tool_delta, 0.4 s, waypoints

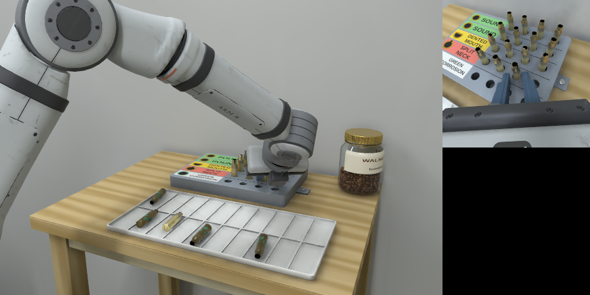R 95 309 818, -9 60 79, 99 1 11, 19. Camera 355, 0 29 96, 100 0 0

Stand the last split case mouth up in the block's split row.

R494456449497451516500
